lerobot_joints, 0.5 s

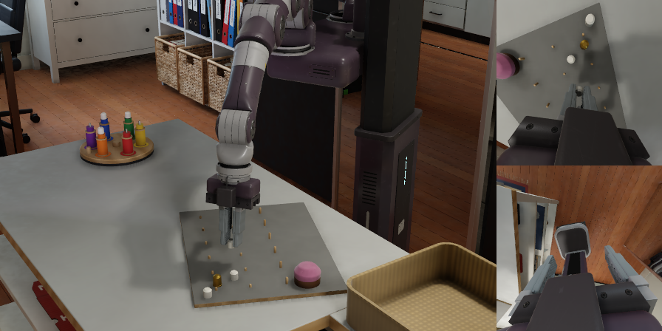R joints -13 5 30 121 0 24 13, 326 -123 217, 0 0 -100, 0 -100 0, 94. L joints 107 73 13 41 1 44 -9, -105 747 65, -3 14 -99, 99 16 0, 15. Torso joints 803. Base. Camera -808 1871 789, 47 -79 -39, -86 -50 -1
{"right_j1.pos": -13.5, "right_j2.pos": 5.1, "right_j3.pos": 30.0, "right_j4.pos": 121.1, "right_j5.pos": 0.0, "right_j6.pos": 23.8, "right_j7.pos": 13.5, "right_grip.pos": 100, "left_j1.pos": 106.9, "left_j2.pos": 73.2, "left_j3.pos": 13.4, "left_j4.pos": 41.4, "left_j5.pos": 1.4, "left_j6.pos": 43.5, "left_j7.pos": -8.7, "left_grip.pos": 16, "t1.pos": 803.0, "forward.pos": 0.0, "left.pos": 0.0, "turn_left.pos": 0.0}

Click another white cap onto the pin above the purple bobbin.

{"right_j1.pos": -13.6, "right_j2.pos": 5.1, "right_j3.pos": 30.0, "right_j4.pos": 121.1, "right_j5.pos": 0.0, "right_j6.pos": 23.8, "right_j7.pos": 13.6, "right_grip.pos": 100, "left_j1.pos": 100.7, "left_j2.pos": 55.3, "left_j3.pos": 19.9, "left_j4.pos": 55.9, "left_j5.pos": 1.0, "left_j6.pos": 41.1, "left_j7.pos": -6.5, "left_grip.pos": 0, "t1.pos": 803.0, "forward.pos": 0.0, "left.pos": 0.1, "turn_left.pos": 0.0}
